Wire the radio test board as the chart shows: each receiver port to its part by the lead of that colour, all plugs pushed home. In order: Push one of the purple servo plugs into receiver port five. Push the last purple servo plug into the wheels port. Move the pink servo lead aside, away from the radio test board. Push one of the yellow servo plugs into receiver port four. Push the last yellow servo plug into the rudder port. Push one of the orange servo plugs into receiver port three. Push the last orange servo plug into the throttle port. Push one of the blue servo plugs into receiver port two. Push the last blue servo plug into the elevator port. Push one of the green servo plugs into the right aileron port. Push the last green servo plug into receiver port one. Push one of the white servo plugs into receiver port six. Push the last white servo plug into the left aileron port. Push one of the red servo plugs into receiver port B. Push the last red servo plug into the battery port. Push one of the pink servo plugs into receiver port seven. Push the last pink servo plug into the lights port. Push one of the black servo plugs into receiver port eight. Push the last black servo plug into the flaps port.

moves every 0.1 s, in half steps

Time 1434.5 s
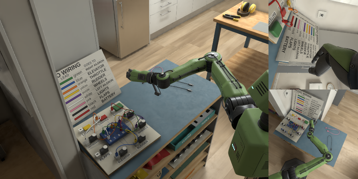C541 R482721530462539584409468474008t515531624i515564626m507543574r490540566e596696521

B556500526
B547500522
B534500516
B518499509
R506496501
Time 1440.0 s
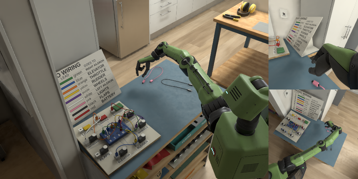C541 R500745563473586457404480520008t515531624i515564626m507543574r490540566e566699517

R520522529488530480500
R522522530488532480500
R523522532490532482500
R523520532490532482500
R523520532491532483500
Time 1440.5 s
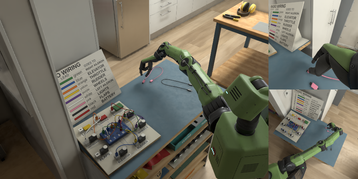C541 R506751571475586455412499547008t515531624i515564626m507543574r490540566e566699517

R520516529491530485500
R514510520494520491500
R505502507499508496500
R500500502
hold
R500502498
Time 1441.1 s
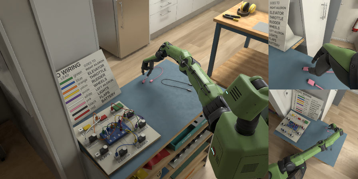C541 R509753575474586455420507559008t515531624i515564626m507543574r490540566e566700517

R494510491499498496500
R491520483498498492500
R488524480498498490500
R489526484498498492500
R493524487
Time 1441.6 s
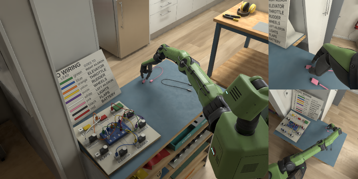C541 R507758572480586454419512558008t515531624i515564626m507543574r490540566e565699517

R498520492
R499516496502500500500
R499512496
R500508498
hold
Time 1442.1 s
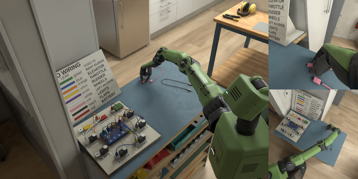C541 R507762571481587454419512558008t515531624i516563626m507543574r490540566e566700517

hold
Rt500504500i500495500
Ri500494500
Rt500504500i500493500
Ri501495500
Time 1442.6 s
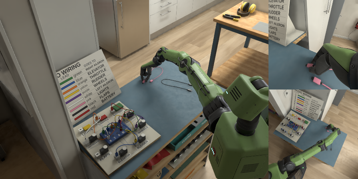C541 R507762571480587454419512558003t515533625i516559626m507543574r490540566e566700517

Rt500504499i501494498
Rt501508497i502491496m500500497r500500497
Rt501511496i502489495
Rt501509497i501492497m500500497r500500497
R500498498t500505499i500495499m500500497r500500497
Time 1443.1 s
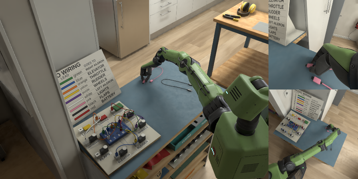C541 R507762571481587454419512558002t515534624i516557625m507543571r490540563e566700517

R500494498t500504499i500496499m500500497r500500497
R500488500m500500497
R500480500498500500500r500501498
R500474498498498500500
R500470500498496498500
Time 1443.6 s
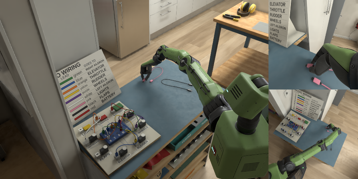C541 R507758570481586453419513557002t515534624i516558626m507544568r490541559e565698517

R498470500498496498500
R498480500
R500492498498500500500
R500498500
hold
R500496498t501506498i501494498
